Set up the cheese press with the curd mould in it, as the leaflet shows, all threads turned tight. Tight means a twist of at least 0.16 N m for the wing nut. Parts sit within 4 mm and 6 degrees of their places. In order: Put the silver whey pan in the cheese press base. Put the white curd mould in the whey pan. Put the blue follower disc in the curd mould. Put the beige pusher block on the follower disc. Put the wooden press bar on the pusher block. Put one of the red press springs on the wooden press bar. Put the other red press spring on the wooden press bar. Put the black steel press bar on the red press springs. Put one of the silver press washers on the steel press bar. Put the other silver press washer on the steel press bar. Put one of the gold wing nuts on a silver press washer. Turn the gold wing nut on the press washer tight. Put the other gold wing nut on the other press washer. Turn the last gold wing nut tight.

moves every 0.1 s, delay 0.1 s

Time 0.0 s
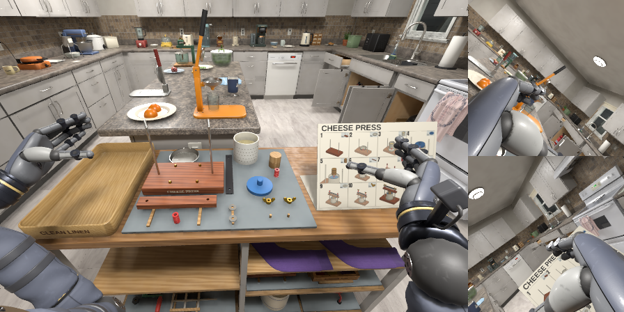C535 R579557334471509595591471530096t515488623i521606624m504606625r487607622l472604602e580630240 L424552344588493547547532418096t515512623i521394624m504394625r487393622l472396602e436630284 E522535

hold
R500497500 L500497500
R500490500e500491501 L500490500e500491500
R500482500e500482500 L500482500e500482500
R500477499e500478501 L500477499e499478500
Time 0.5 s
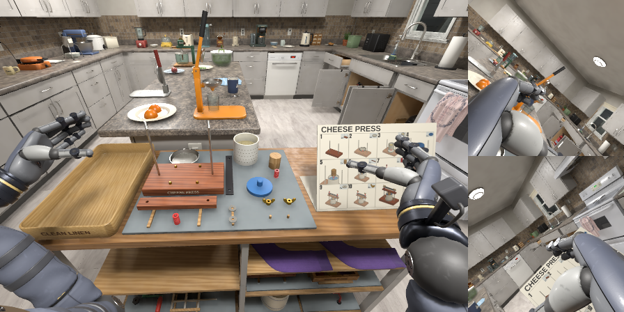C535 R579557334471509595591470530096t515488623i521606624m504606625r487607622l472604602e580631241 L424551344588493547547532418096t515512623i521394624m504394625r487393622l472396602e436631284 E522535

R500476499e501478503 L500476499e497478501
R500478500e500479502 L500478500e499479501
R500483500e499481497 L500483500e502481499
R500490500e499487493 L500490500e505486497
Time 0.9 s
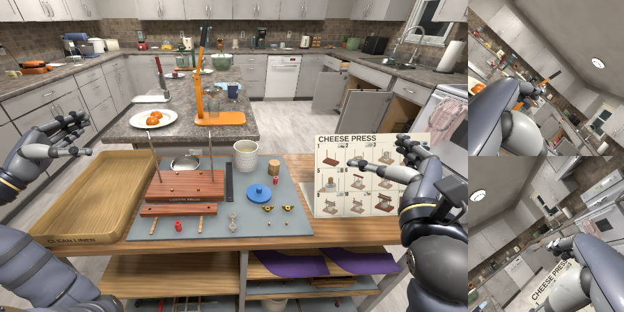C535 R579556334471509595591470530096t515488623i521606624m504606625r487607622l472604602e580631242 L424550344588493547547532418096t515512623i521394624m504394625r487393622l472396602e435630285 E522535

hold
hold
hold
hold
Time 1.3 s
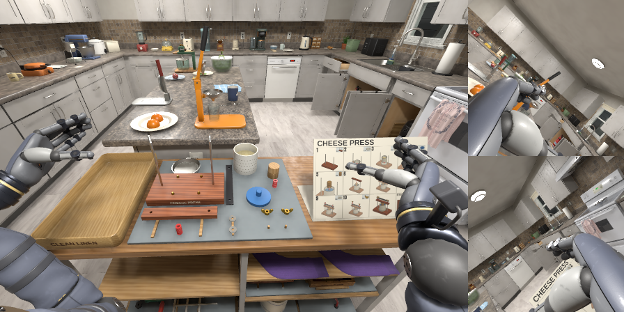C535 R579558334471509595591471530096t515488623i521606624m504606625r487607622l472604602e580631240 L424552344588493547547532418096t515512623i521394624m504394625r487393622l472396602e437630284 E522535

hold
B502500504
B509500514
B518500528
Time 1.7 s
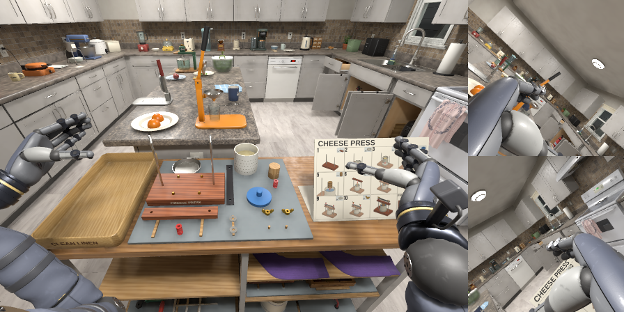C535 R579557334471509595591470530096t515488623i521606624m504606625r487607622l472604602e580631240 L424552344588492547547533418096t515512623i521394624m504394625r487393622l472396602e437630285 E522535

R500502504 L499502503 B526501541
L499502503 B533502553
B539502562
L499500500 B543503567
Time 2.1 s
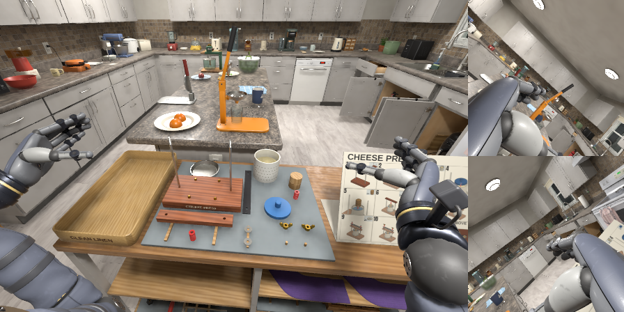C535 R579558334471509595591471530096t515488623i521606624m504606625r487607622l472604602e579631237 L424552344588493547547532418096t515512623i521394624m504394625r487393622l472396602e437630284 E522535

R499500501 B546503571
B547503572
B546503571
B543503568
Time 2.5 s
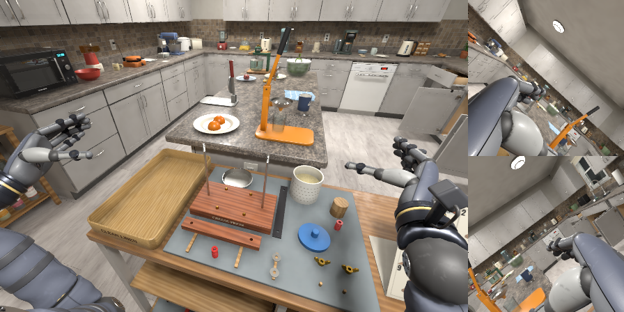C535 R579558334471509595591471530096t515488623i521606624m504606625r487607622l472604602e579631236 L424552344588493547547532418096t515512623i521394624m504394625r487393622l472396602e437630283 E522535

B539503561
B533502551
B526501540
R501499498 B518501528
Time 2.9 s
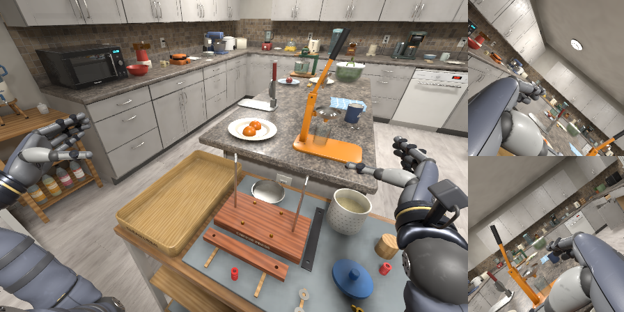C535 R579558334471509595591471530096t515488623i521606624m504606625r487607622l472604602e579630237 L424552344588493547547532418096t515512623i521394624m504394625r487393622l472396602e437630283 E522535

L501499498 B510501516
R501498496 L501499498
hold
hold
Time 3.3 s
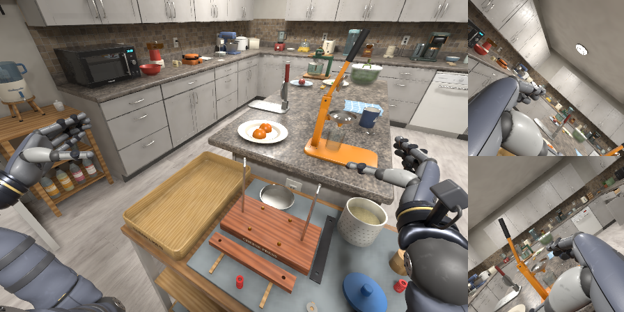C535 R579557334471509595591470530096t515488623i521606624m504606625r487607622l472604602e580630240 L424552344588493547547532418096t515512623i521394624m504394625r487393622l472396602e436630284 E522535

hold
hold
L500500501
R500500500
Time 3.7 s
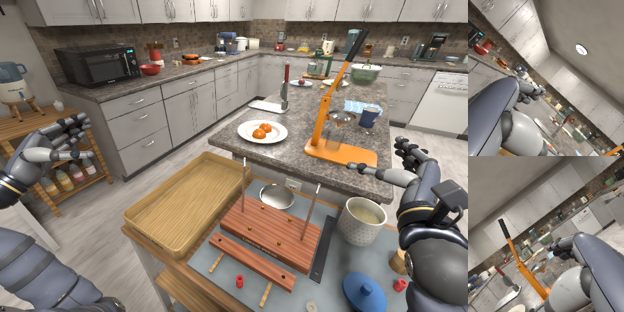C535 R579557334471509595591471530096t515488623i521606624m504606625r487607622l472604602e580630240 L424552344588493547547532418096t515512623i521394624m504394625r487393622l472396602e437630284 E522535

hold
hold
R500500500
B500500500 E491507
E469525
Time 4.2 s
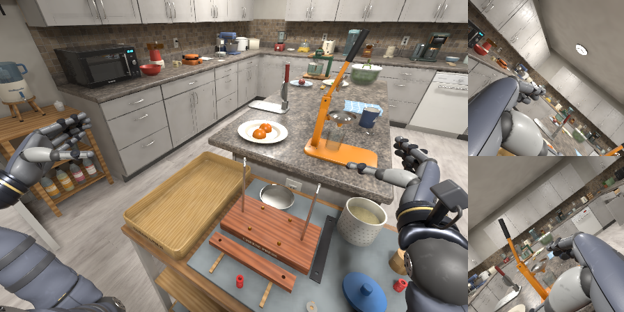C535 R579557334471509595591470530096t515488623i521606624m504606625r487607622l472604602e580630240 L424552344588493547547532418096t515512623i521394624m504394625r487393622l472396602e436630284 E522535

E442547
E426560
E432555
E456535
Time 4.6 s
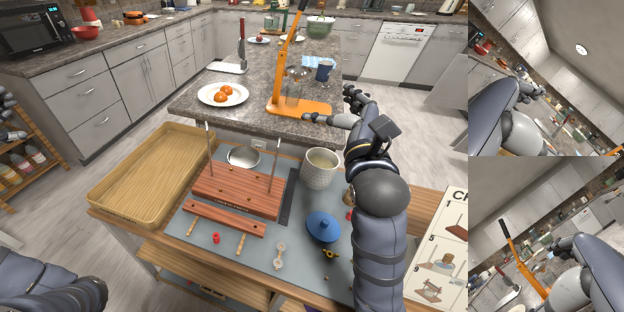C546 R552553350450509586581471551096t515488623i521606624m504606625r487607622l472604602e574626259 L399548324574493566565532431096t515512623i521394624m504394625r487393622l472396602e425626268 E509546

hold
hold
hold
hold
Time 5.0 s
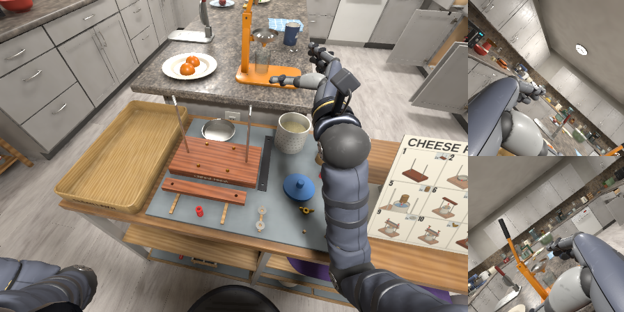C551 R538551356440509580575470559096t515488623i521606624m504606625r487607622l472604602e570624268 L389546313567493574572532439096t515512623i521394624m504394625r487393622l472396602e421624260 E502551

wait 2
Li500499500
Lt500505498i500494497m500497498r500499500
Lt499512494i500487493m500490494r500494497l500497498
Lt499518489i500481488m500486491r500490494l500493495
Lt502520485i500481486m500480485r500481487l498485488
Lt499513490i500486488m500486489r500486489l498484486
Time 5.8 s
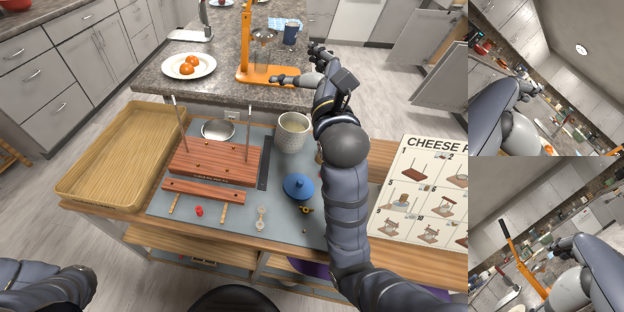C551 R538551356440509580575470559096t515488623i521606624m504606625r487607622l472604602e570624268 L389546313567493574572532439096t514523618i521384620m504385620r487388619l472394601e421624260 E502551

Lt500506493i500492492m500490492
Lr500493494
Ll499496495
R502499500499500500500 L503500502499500501500
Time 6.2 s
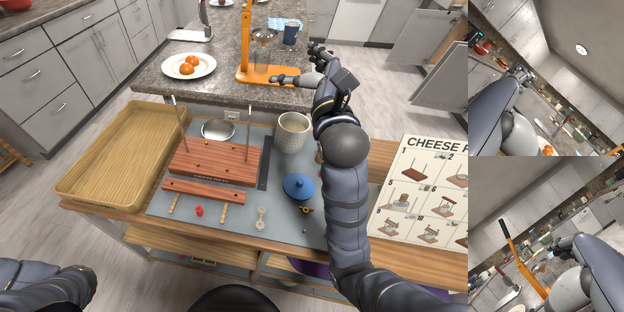C551 R538551356440509580575470559096t515488623i521606624m504606625r487607622l472604602e570624268 L389546313567493574572532439096t515536607i521370607m504370608r487373608l470378587e421624260 E502551

R509496501496499499500e522491511 L510500509495500503500
R519493503493497498500e541482519 L519500517491499505500
R530491505489496497500e545476523 L528500525488498507500
R536488505486495496500 L533502531485498509500
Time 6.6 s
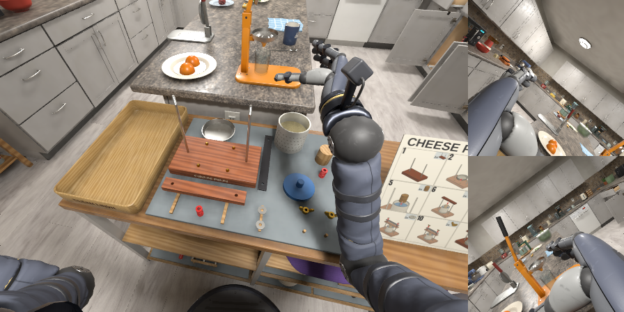C551 R542550357439515578573473562096t515488623i521606624m504606625r487607622l472604602e579620272 L393546317566501575571531437096t515536606i521370607m504370608r487369605l469376585e420623260 E502551

R537486505485494495500 L535505534484499510500
R537486505485494495500 L536507535484499510500
R538486505485494495500 L538508534485498509500
R539486506484494495500 L541508533485498509500e484483519
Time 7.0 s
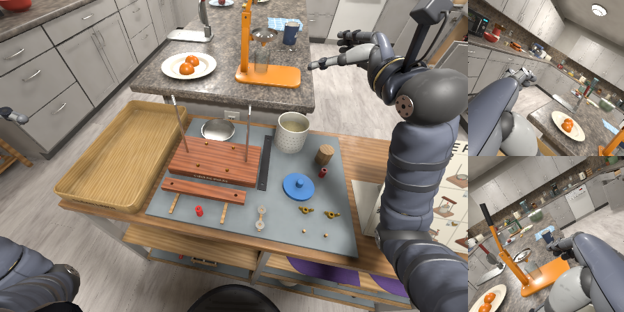C551 R558545359435535567566483573096t515488623i521606624m504606625r487607622l472604602e596607282 L408549331563527573568525431096t515536606i521370607m504370608r487369605l469376585e412620261 E502551

R538486506485494495500 L542508532485498509500e486480525
R533487505487495496500 L543509531486499509500e488477529
R525490503490496497500 L543510530487499508500e493476533
R517493502493497498500 L543510529487499508500e501476537
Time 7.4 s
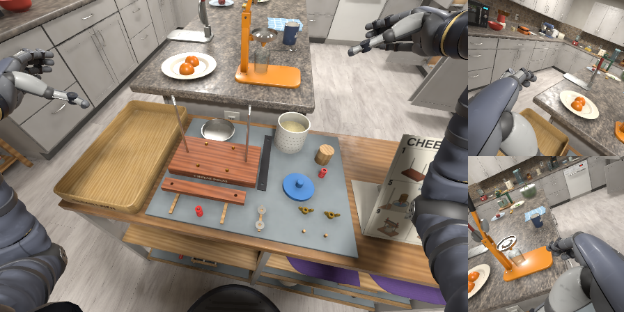C551 R574540361432553552559496581096t515488623i521606624m504606625r487607622l472604602e607591288 L426554345556551566567519428096t515536606i521370607m504370608r487369605l469376585e406611271 E502551

R508497501 L544511528488499508500
R503500500499500499500 L546513528488499507500
L545515528489499506500
L544516527490500506500
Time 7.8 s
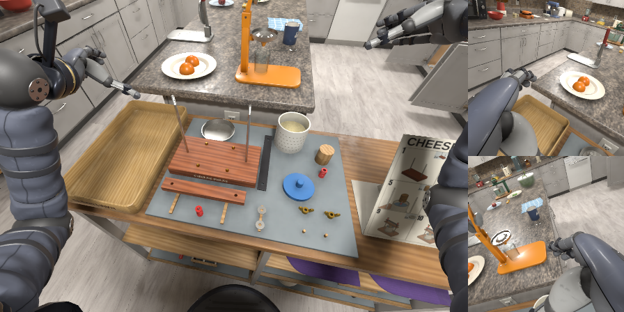C551 R579538361432557546556500583096t515488623i521606624m504606625r487607622l472604602e610586290 L445560358548568555567513427096t515536606i521370607m504370608r487369605l469376585e410601287 E502551

R499500500 L543518526490500506500
L542520526491499506500
L541523526492499505500
L539527526492500505500
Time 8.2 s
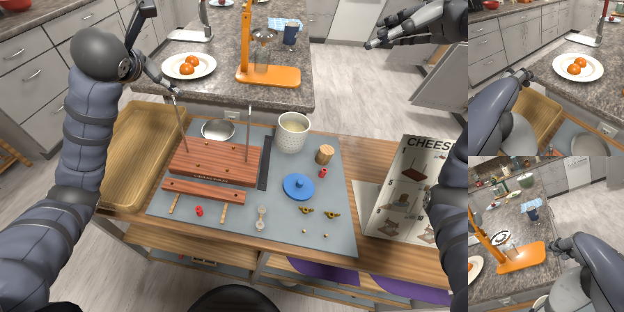C551 R579538361433558546557500582096t515488623i521606624m504606625r487607622l472604602e610586290 L464568369540580545567508426096t515536606i521370607m504370608r487369605l469376585e423596299 E502551

L536530526493500504500
L533533525494499503500
L529537524495499503500e518498506
L524540523495500503500e508494505
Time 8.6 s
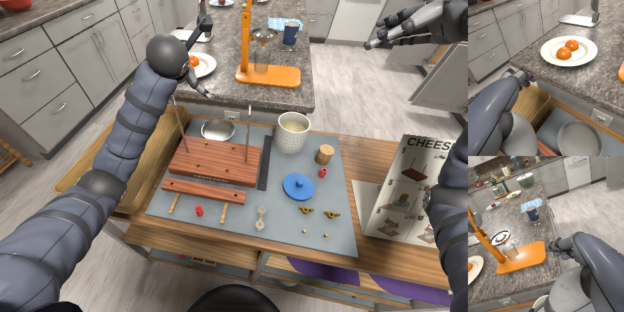C551 R578538361433557546557500582096t515488623i521606624m504606625r487607622l472604602e610586290 L480582380534587535567504426096t515536606i521370607m504370608r487369605l469376585e435595304 E502551

L518543522496500503500e507498502
L512547520496499502500e510504499
L507549518497499501500
L502549516498500501500
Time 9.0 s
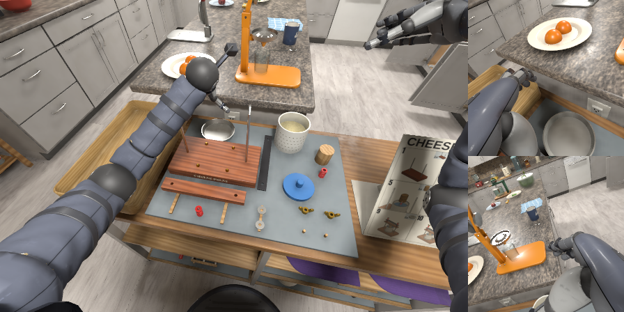C551 R579538361433557546557500582096t515488623i521606624m504606625r487607622l472604602e610586290 L488601390529591529568502427096t515536606i521370607m504370608r487369605l469376585e440594306 E502551

L497549514498500501500
L494545511
L492538508499500500500
L492528506
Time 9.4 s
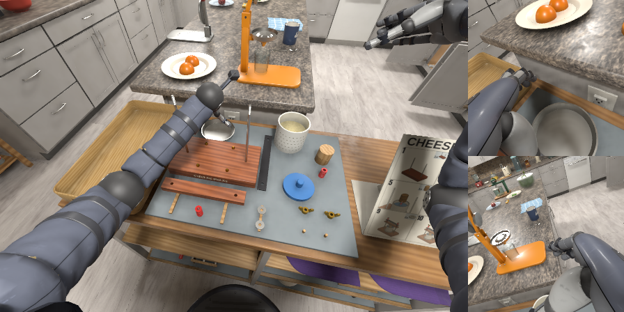C551 R578538361433557546557500582096t515488623i521606624m504606625r487607622l472604602e610586290 L488622396527593526568501427096t515536606i521370607m504370608r487369605l469376585e443598303 E502551

L496514503
hold
hold
hold
hold
